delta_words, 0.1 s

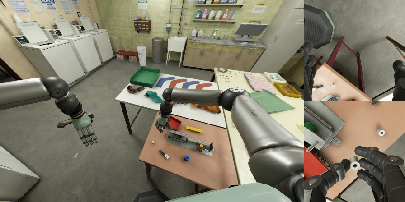R 78 668 415, -5 100 -3, -90 -6 -44, 11, tips 0 -15 144, 23 10 146, 0 14 147, -23 11 146. L -350 524 307, 0 100 1, -41 -1 91, 126, tips 0 76 145, 23 -74 147, 0 -74 147, -23 -74 147. Base. Camera 1656, 0 69 73, 100 0 0

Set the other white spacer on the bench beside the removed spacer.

R left 19 down 43 away 15 tipaway 0 close 11t500504499i500500500m500494498r500500500 L right 0 B500500500
